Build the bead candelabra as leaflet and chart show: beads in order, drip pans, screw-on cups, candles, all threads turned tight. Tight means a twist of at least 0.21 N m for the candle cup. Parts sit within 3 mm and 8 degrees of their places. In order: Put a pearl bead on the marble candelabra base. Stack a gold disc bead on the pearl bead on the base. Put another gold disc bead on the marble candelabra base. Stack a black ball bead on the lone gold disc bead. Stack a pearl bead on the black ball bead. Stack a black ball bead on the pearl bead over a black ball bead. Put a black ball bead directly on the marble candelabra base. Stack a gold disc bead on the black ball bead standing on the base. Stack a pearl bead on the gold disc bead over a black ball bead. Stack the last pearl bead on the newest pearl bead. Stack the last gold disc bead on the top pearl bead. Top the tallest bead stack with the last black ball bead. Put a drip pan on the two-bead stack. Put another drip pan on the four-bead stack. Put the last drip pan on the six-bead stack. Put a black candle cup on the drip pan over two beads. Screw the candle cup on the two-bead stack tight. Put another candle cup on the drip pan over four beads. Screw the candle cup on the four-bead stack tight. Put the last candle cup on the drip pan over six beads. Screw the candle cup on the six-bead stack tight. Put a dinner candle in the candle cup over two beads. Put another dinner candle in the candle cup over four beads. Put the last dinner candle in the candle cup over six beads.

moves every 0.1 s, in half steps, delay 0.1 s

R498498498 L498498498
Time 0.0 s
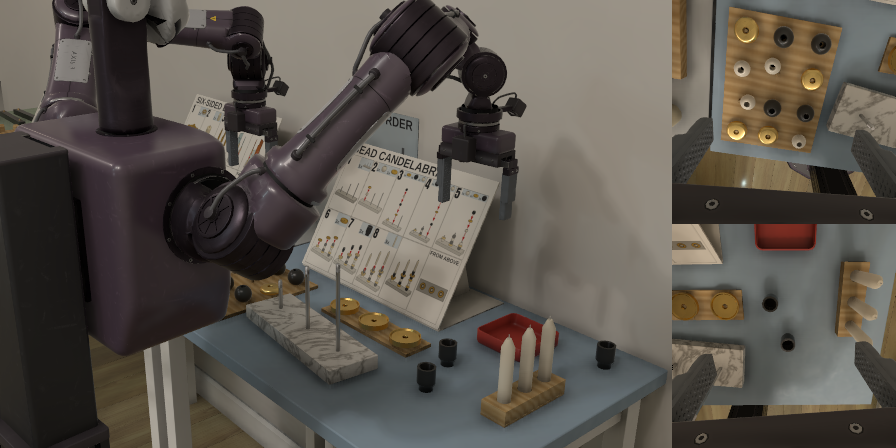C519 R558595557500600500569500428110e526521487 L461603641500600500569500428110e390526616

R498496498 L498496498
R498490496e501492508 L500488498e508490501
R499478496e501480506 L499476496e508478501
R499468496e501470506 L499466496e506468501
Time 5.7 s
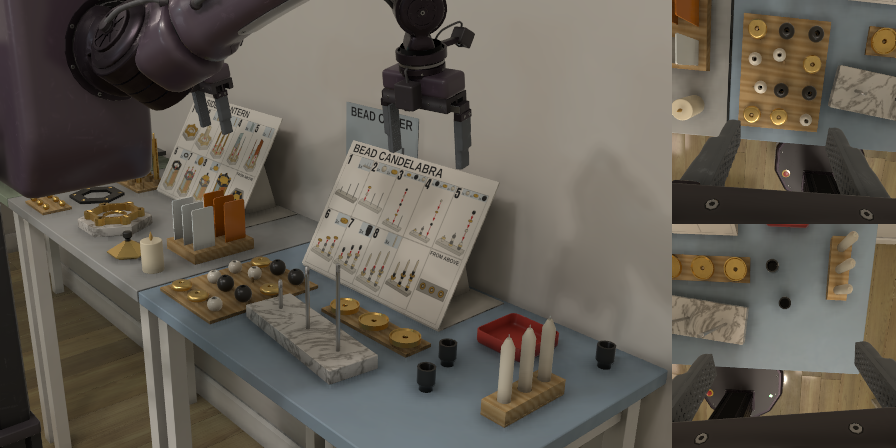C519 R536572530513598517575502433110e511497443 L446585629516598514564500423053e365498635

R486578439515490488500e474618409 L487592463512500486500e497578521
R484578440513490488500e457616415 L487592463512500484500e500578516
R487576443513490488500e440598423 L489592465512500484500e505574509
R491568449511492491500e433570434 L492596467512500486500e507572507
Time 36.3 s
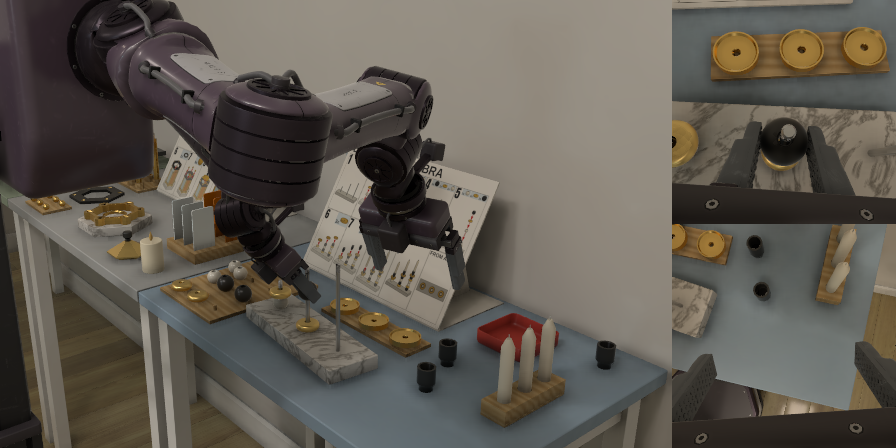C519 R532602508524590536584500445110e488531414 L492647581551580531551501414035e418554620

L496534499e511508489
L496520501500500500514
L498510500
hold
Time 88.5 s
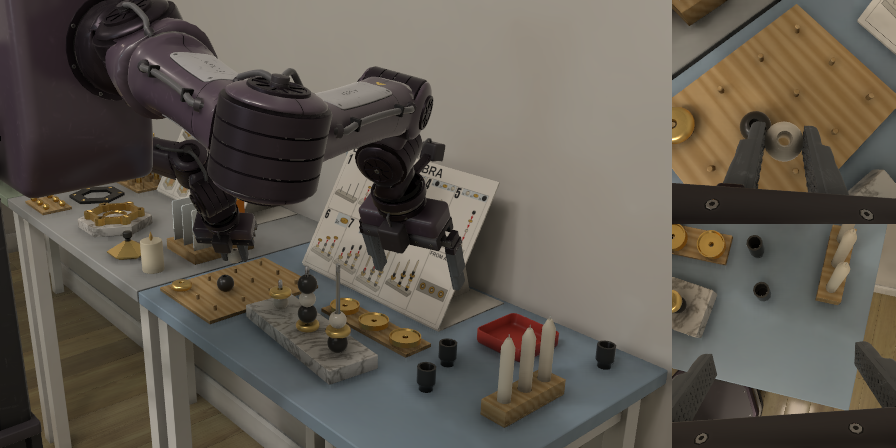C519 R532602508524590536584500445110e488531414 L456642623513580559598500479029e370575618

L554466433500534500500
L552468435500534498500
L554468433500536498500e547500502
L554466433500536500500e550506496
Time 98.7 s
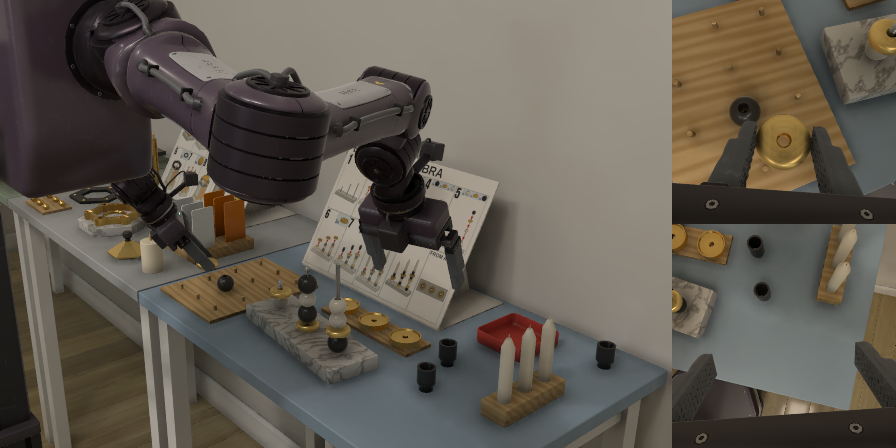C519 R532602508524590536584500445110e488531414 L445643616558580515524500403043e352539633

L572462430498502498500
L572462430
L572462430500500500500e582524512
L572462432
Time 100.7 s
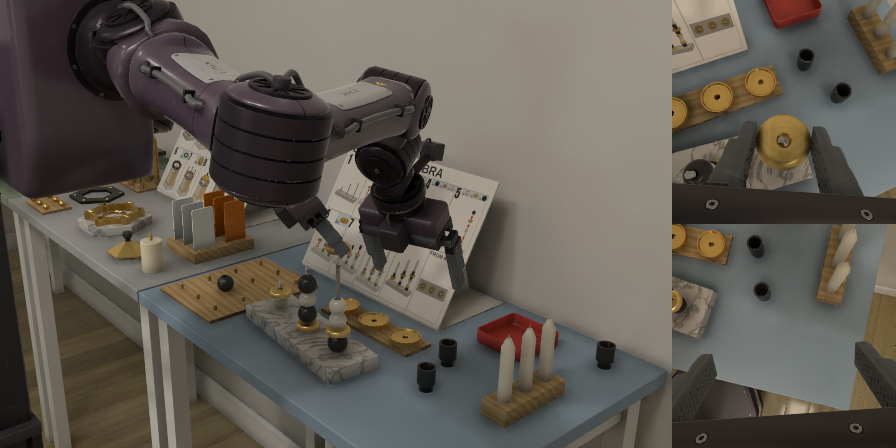C519 R532602508524590536584500445110e488531414 L505612559559580514523500403043e419563613

L496514502502500498500
L497526504
L496526502e499490508
L496524501e503490506
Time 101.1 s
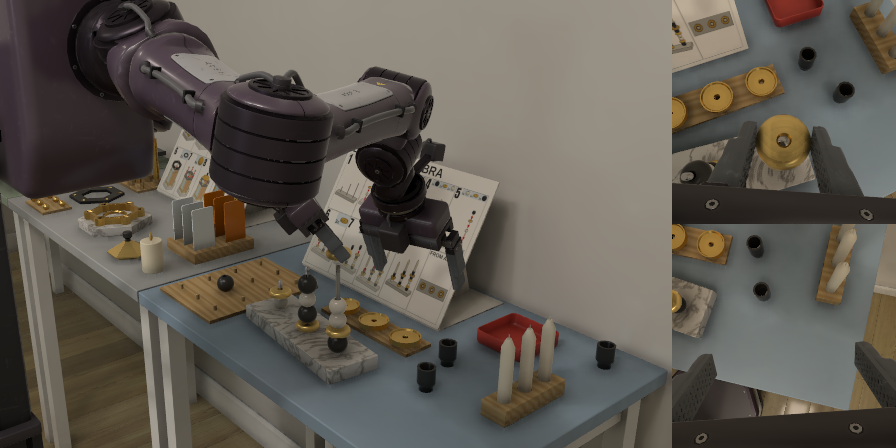C519 R532602508524590536584500445110e488531414 L505616560559579515523500403043e418562614

L496530501e502492504
L496540501e501494504
L496554501500500500500e502494502
L498564500e508496497
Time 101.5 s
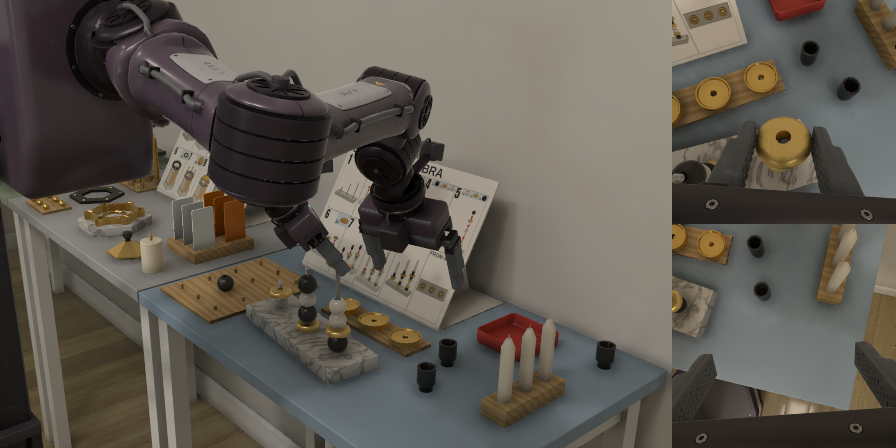C519 R531602508524590536584500445110e488531414 L505623560560579515523500403042e419560615

L498556500500500500504
L498538500500500500514
L498516500
L496506499
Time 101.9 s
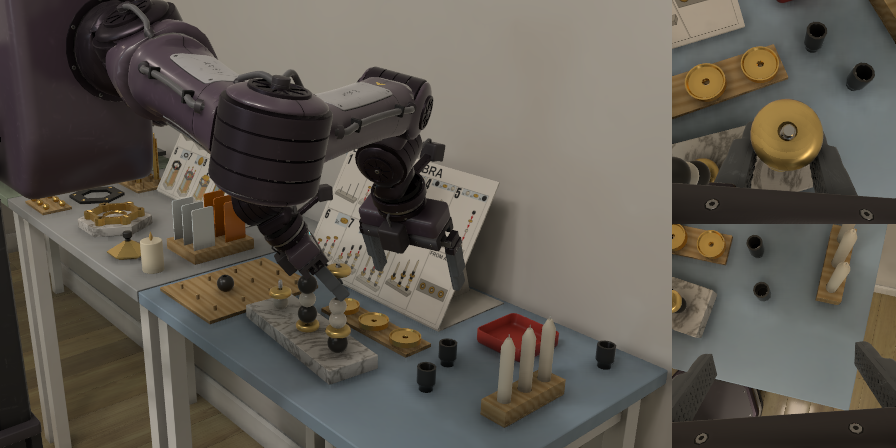C519 R532602508523590536584500445110e488531414 L506633560560579515523501403036e419560615

hold
hold
hold
hold
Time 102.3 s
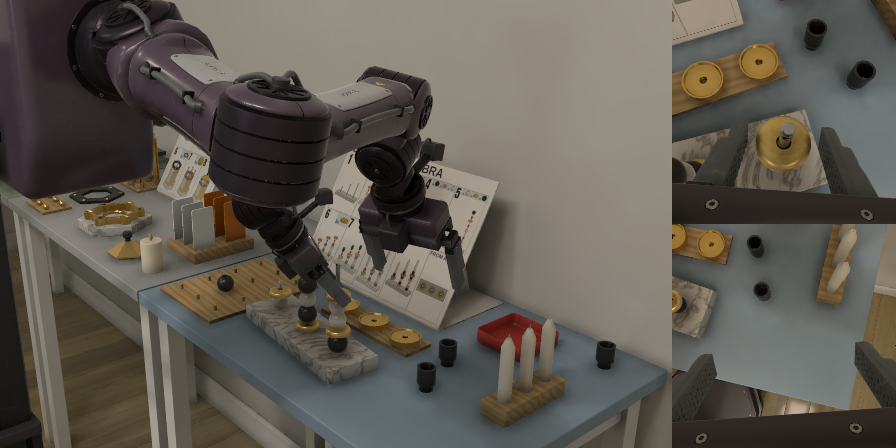C519 R532602508524590536584500445110e488531414 L505634559560579515523500403057e419560615

hold
hold
hold
hold
L496498501
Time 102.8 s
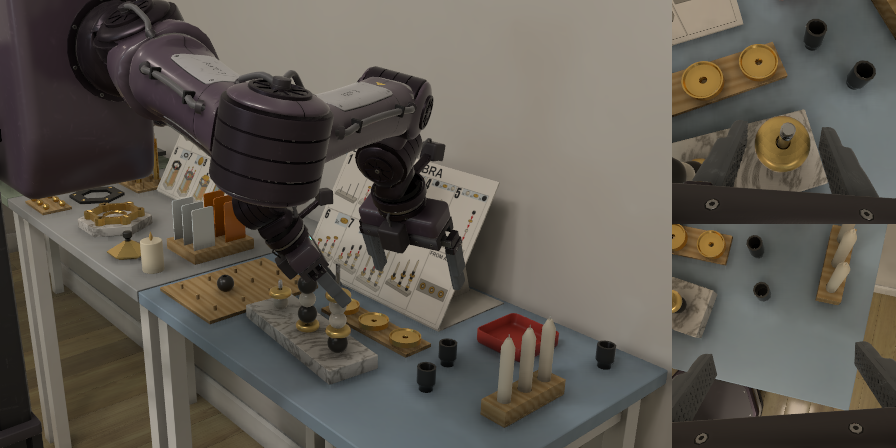C519 R532602508524590536584500445110e488531414 L505634559560579515523500403057e419560615

L494498503
hold
hold
hold
L473488495
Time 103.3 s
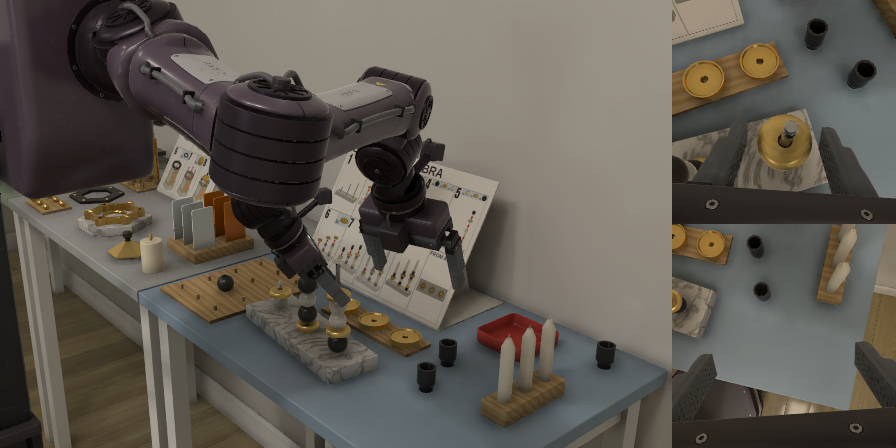C519 R532602508524590536584500445110e488531414 L505634560560579515523500403057e419560615

L447480493500498500494
L424484508500492500500e462506521
L413494529500486500500e450500531
L420508555500480500500e444494535
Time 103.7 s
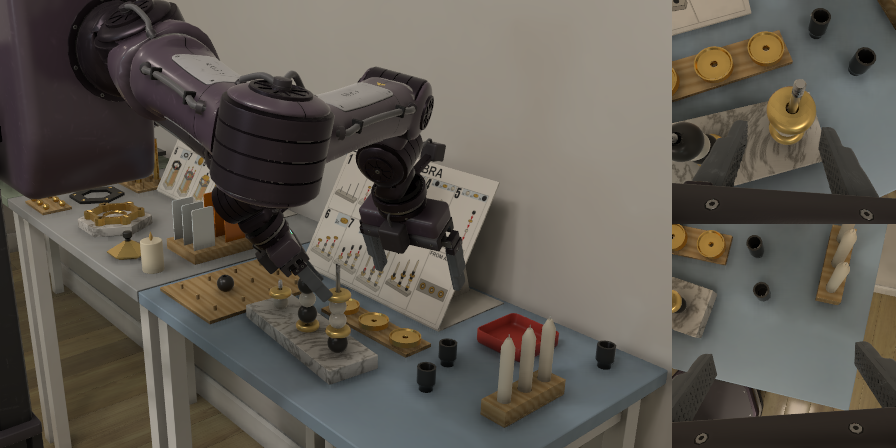C519 R532602508524590536584500445110e488531414 L493631561559579517527500404051e410561621

L433522575500476502500e448486535
L438528583500474502500
L438528583500474500500
L438526583500474500500
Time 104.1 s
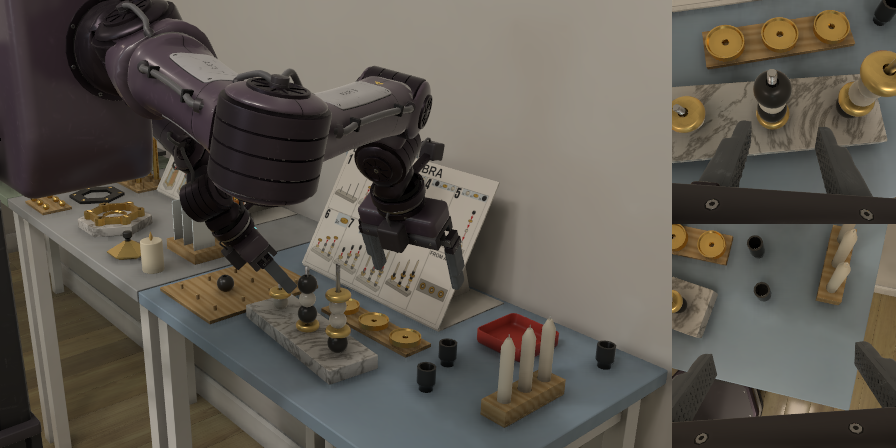C519 R532602508524590536584500445110e488531414 L478635577554579527544500410051e398556629

L436526581500474500500e457468528
L436526581500474500500e461466525
L438526583500476500500e458470520
L436528583500474500500e454474518
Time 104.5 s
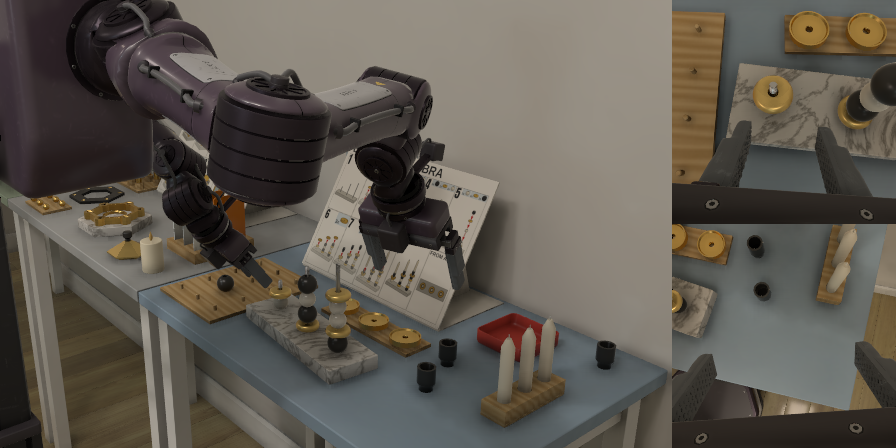C519 R532602508524590536584500445110e488531414 L465641596548579537561500421051e388549634

L436528583500474500500e453480512
L436528581500474500500e455482510
L437524577500476500500e459482507
L446520565500480500500e464490503
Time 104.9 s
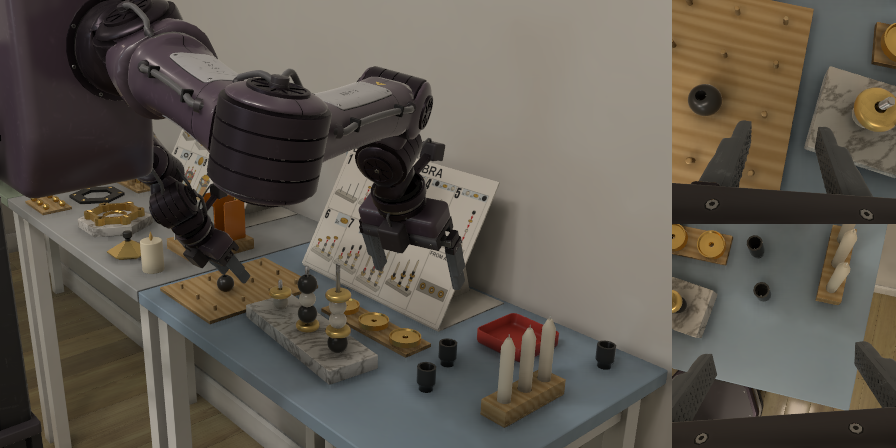C519 R532602508524590536584500445110e488531414 L451648614540580546576500435051e379545637

L457518554498482500500e470492502
L467514541500486502500e478500499
L479508525500492500500e486498500
L487504512500496500500
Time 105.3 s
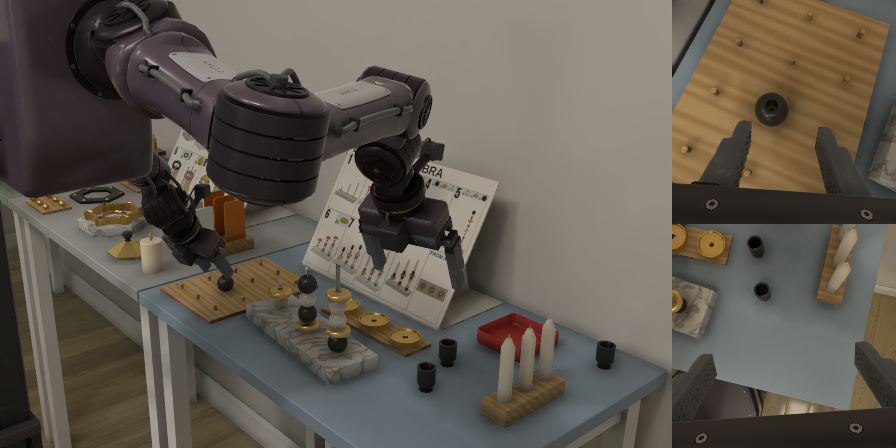C519 R532602508524590536584500445110e488531414 L443651625533580550583500444051e373543637

L495500505
hold
hold
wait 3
L500500498
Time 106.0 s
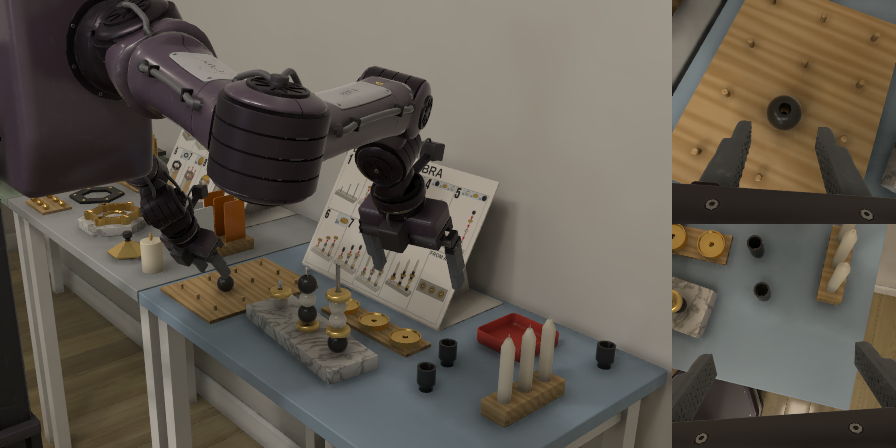C519 R532602508524590536584500445110e488531414 L442652627533580550584500445051e373543637

hold
hold
hold
L503514510
L509530521
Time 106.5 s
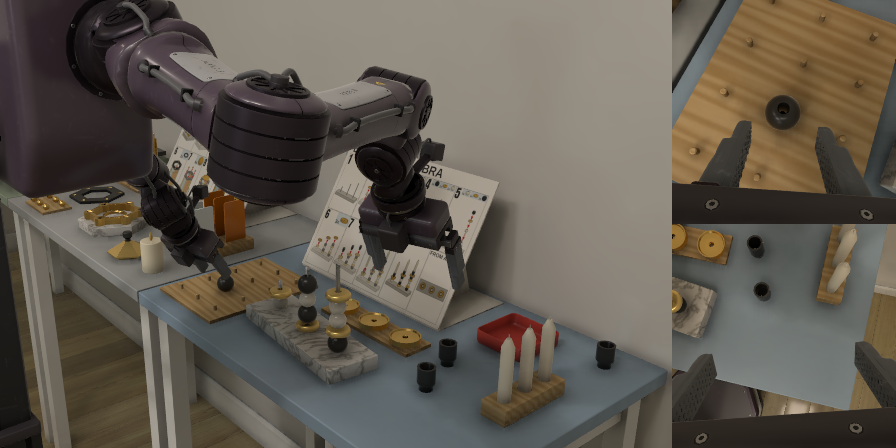C519 R532602508524590536584500445110e488531414 L443652627533580550584500445051e374544637

L514536526
L513536525
L509528519
L506518511500500498479
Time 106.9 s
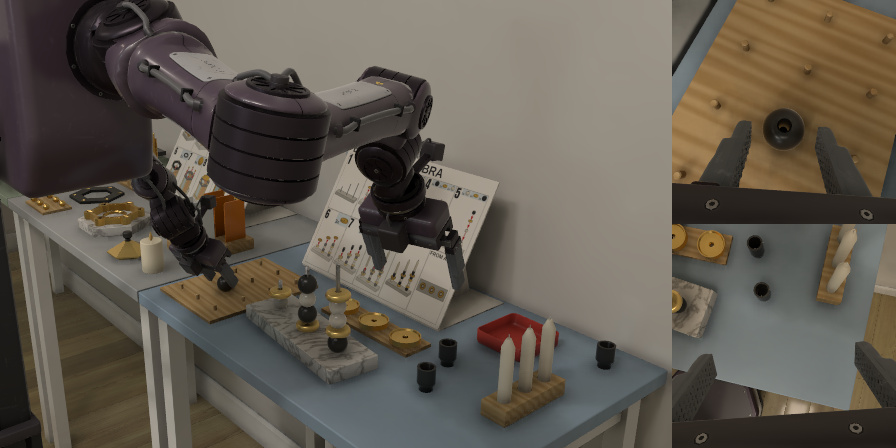C519 R532602508524590536584500445110e488531414 L446660632533580550584500445051e378548635

L501510508
L500506502e512500500
hold
hold
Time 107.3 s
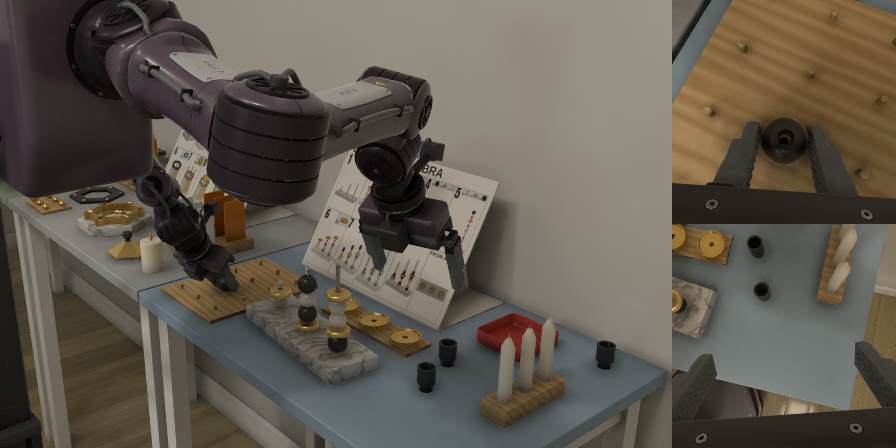C519 R532602508524590536584500445110e488531414 L447663633533580550584500445035e380548635

hold
L496500501500500500493
L496500501500500500504
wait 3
L498474500
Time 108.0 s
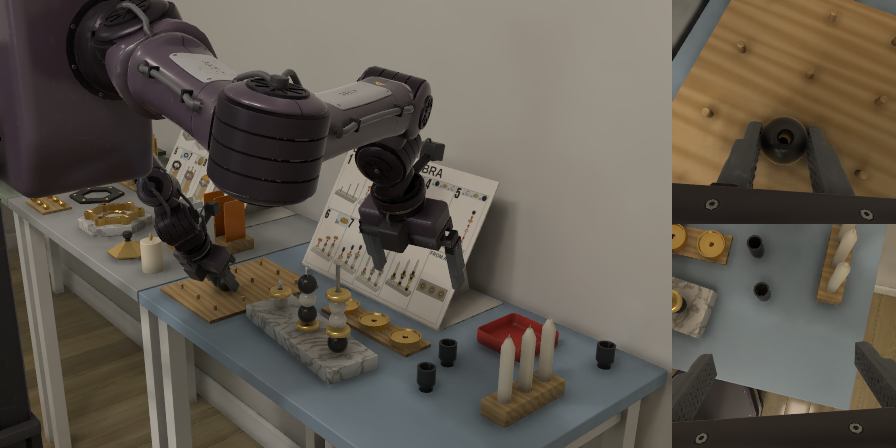C519 R532602508524590536584500445110e488531414 L447663634533580550584500445035e380548635

L501446496500502500500
L521434475500508500500
L538434453500514500500e504486503
L550440437500518500500e523492503
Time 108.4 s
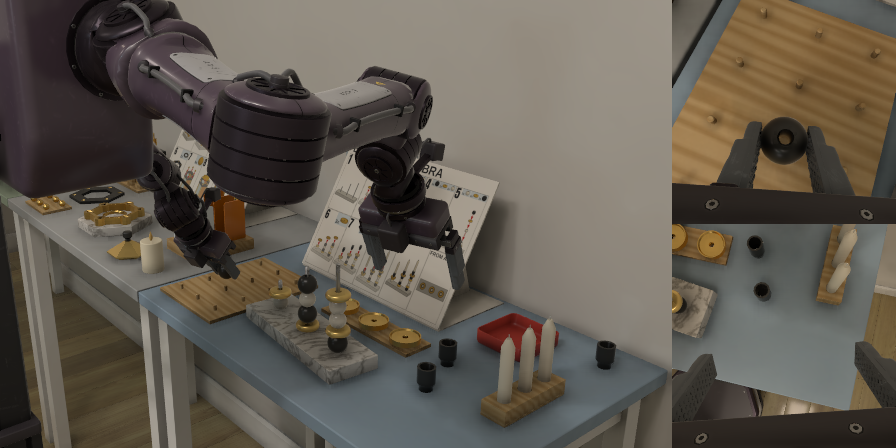C519 R532602508524590536584500445110e488531414 L451650628536580548580500440035e376544637

L557450428502520500500e534504500
L559454426502522500500e538512495
L559456426500522500500e539516493
L557456426500522500500e541520491
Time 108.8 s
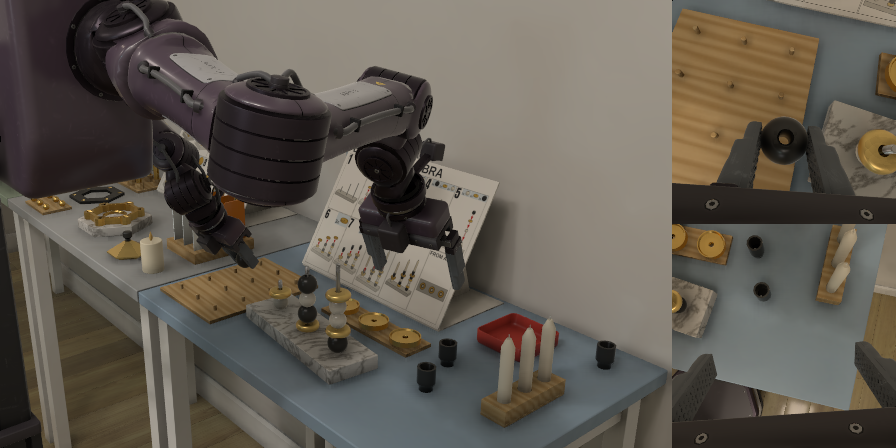C519 R532602508524590536584500445110e488531414 L463640614543580543571500429035e384545636

L557454426500522500500e547522488
L557454426500522500500e553522485
L557454426500522500500e554524479
L557454426500522500500e557526474
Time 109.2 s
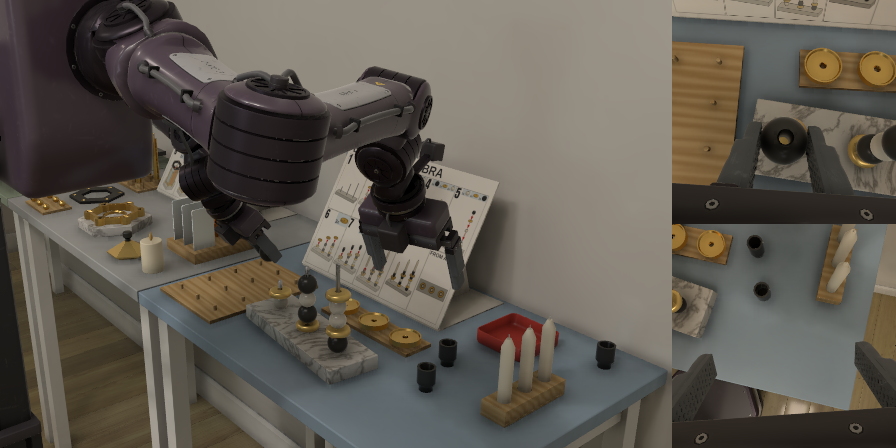C519 R532602508524590536584500445110e488531414 L476630597549580535557500418035e395551632

L557454426498522500500e561522472
L557456426500522500500e565516469
L557456426500522500500e568510465
L557462424500522500500e570504463
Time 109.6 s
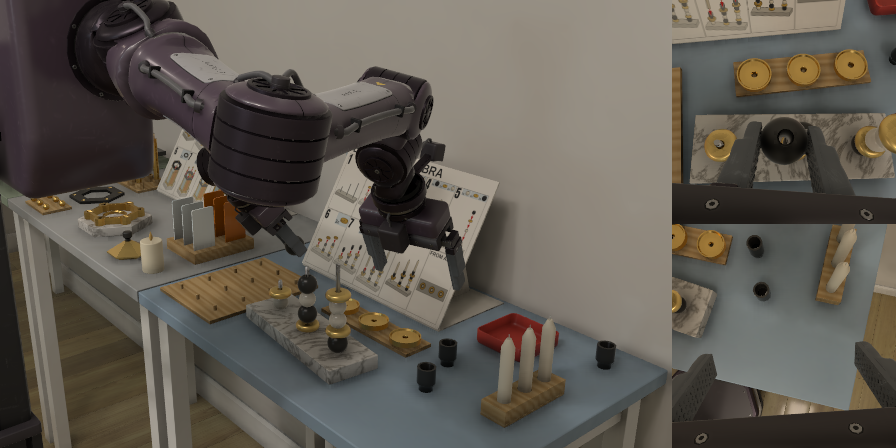C519 R532602508524590536584500445110e488531414 L489620580554580526542500409035e409554625

L555468426500520500500e566500465
L550476435500518498500e556494467
L541486446500516498500e543494472
L527492460500512500500e531496478
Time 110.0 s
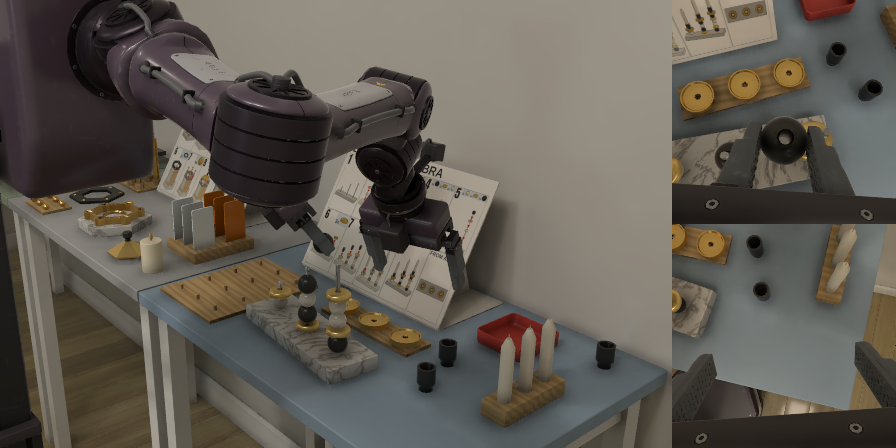C519 R532602508524590536584500445110e488531414 L502614564558580517528500404035e421554617

L517494474500508500500e520496485
L506494487
hold
hold
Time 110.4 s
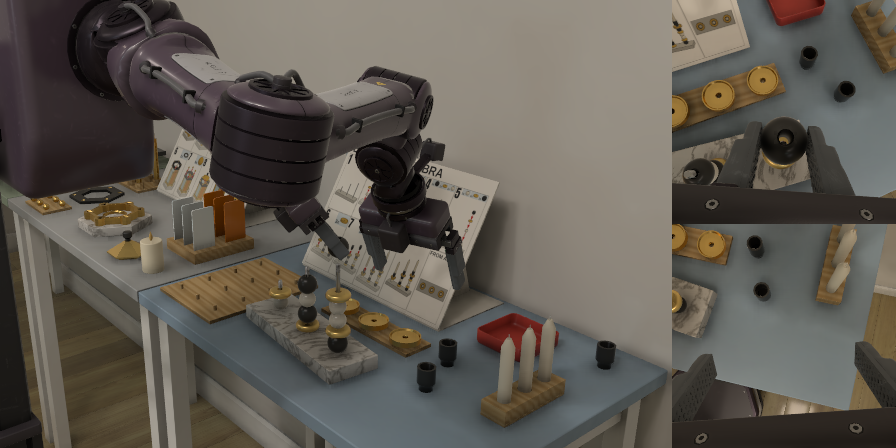C519 R532602508524590536584500445110e488531414 L505614559558580515524500403035e424554615

hold
hold
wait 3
L496510501498500498500
L498522500
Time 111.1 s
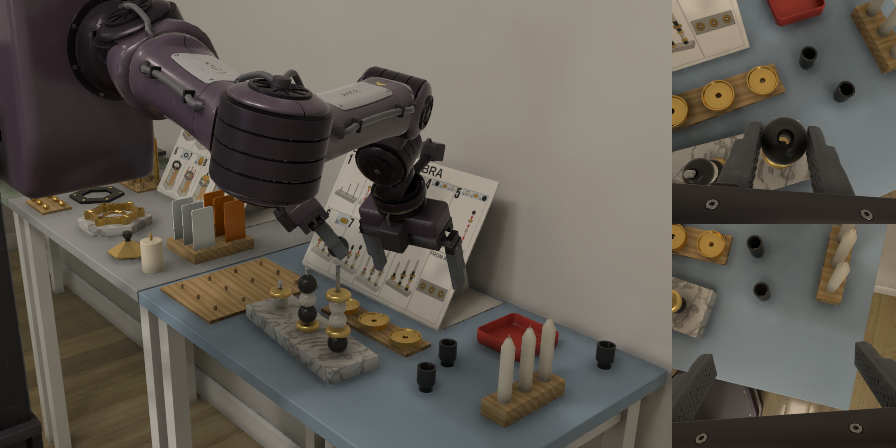C519 R532602508524590536584500445110e488531414 L505615559559580514524500403035e423554616

L496526502500500498500
L496526502
L496538501
L498550500e502498500
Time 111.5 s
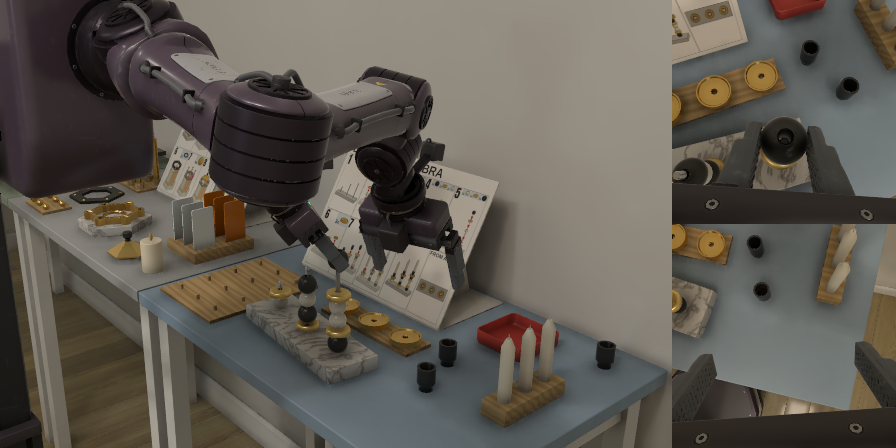C519 R532602508524590536584500445110e488531414 L505622560559580514524499403035e422555616

L498544500e504496499
L496530501500500498514e504498499
L496516501
L496506501
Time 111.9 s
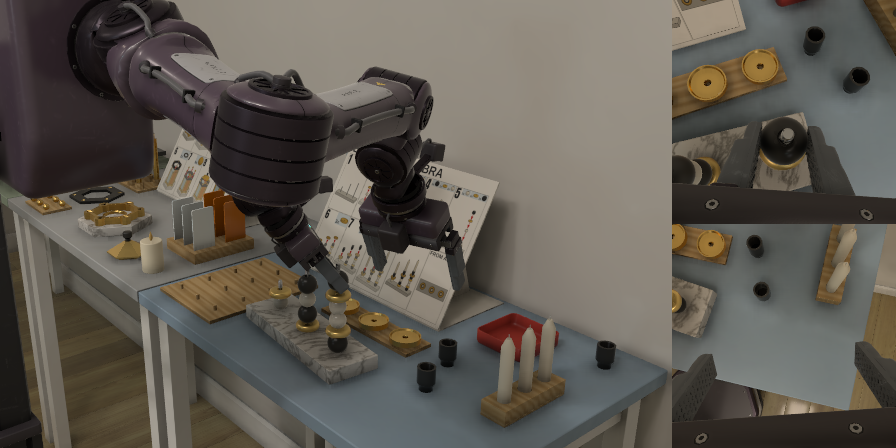C519 R532602508524590536584500445110e488531414 L505629560560579514524499403037e423555616

hold
hold
hold
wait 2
L473488493
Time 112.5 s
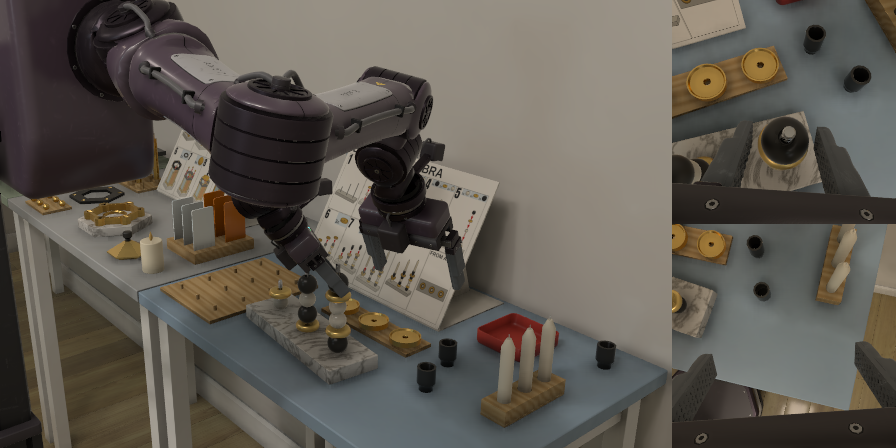C519 R532602508524590536584500445110e488531414 L505630560560579514524499403049e423555616

L449478495500502500524
L447468523500506502500
L459466556499508506500e456468548
L484472583499512508500
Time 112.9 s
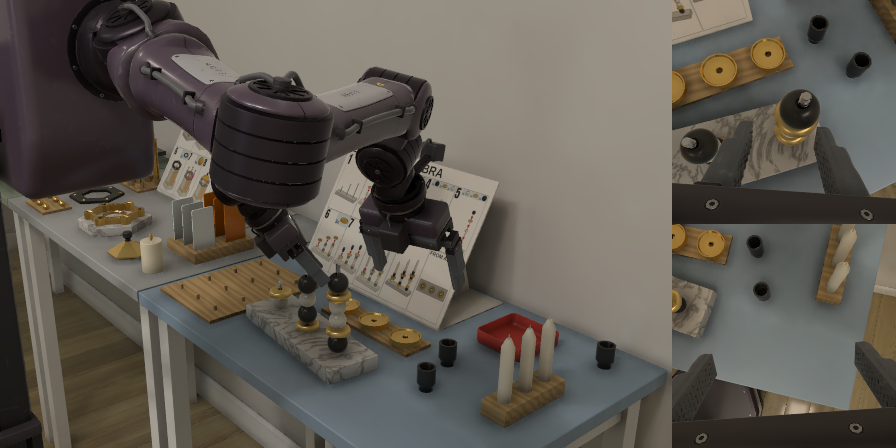C519 R532602508524590536584500445110e488531414 L495624565558580512520499402061e415552623

L506486596499514508500
L517508599499514508500
L516528593499514510500
L513550585499514508500e483490510
